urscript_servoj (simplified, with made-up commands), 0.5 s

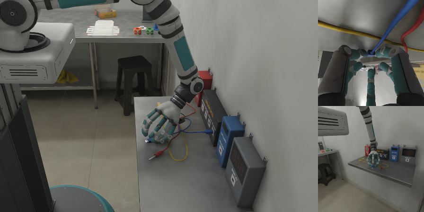R joints -10 74 82 162 -71 -46, 449 -3 830, -62 -41 -67, -13 -79 60, 43, tips 0 -29 146, 28 -8 146, 17 24 146, -18 24 146, -29 -9 147. Torso joints 825. Camera 398 -819 1511, 8 83 -55, 100 -6 4
servoj([-0.1785, 1.2919, 1.4246, 2.8286, -1.2334, -0.8049])
rq_move(185)
set_thumb([0.000, -0.029, 0.146])
set_index([0.028, -0.008, 0.146])
set_middle([0.017, 0.024, 0.146])
set_ring([-0.018, 0.024, 0.146])
set_little([-0.029, -0.009, 0.147])
set_torso([0.825])

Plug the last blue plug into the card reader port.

servoj([-0.1765, 1.3040, 1.4169, 2.8267, -1.2281, -0.8048])
rq_move(219)
set_thumb([0.000, -0.021, 0.147])
set_index([0.015, -0.005, 0.147])
set_middle([0.010, 0.014, 0.146])
set_ring([-0.010, 0.014, 0.146])
set_little([-0.014, -0.005, 0.146])
